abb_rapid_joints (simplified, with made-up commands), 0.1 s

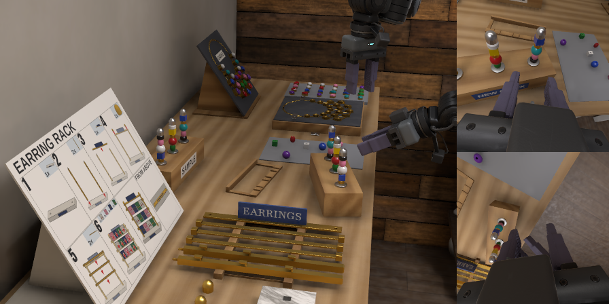R joints 3 30 -74 130 44 -105 92, 189 -74 211, 0 0 -100, -85 -52 0, 40. L joints -54 -1 -25 99 8 12 -17, 175 29 106, 83 -26 -50, -30 -95 0, 40. Torso joints 700. Base. Camera 364 1515 655, 8 -93 -36, -100 -9 1
T_ROB_R: MoveAbsJ [2.7,30.4,-74.1,129.9,43.6,-105.3,92.2], v10, fine, tool0;
T_ROB_R: g_MoveTo 40.5;
T_ROB_L: MoveAbsJ [-53.6,-0.9,-25.5,99.3,8.5,12.1,-17.4], v10, fine, tool0;
T_ROB_L: g_MoveTo 39.6;
Set_torso [700.1];
Set_base [0.0,0.0,0.0];

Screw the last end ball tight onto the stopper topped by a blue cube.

T_ROB_R: MoveAbsJ [2.3,31.7,-74.4,131.1,43.3,-104.9,91.4], v80, fine, tool0;
T_ROB_L: MoveAbsJ [-54.9,-0.3,-25.6,100.1,8.6,13.0,-17.5], v100, fine, tool0;
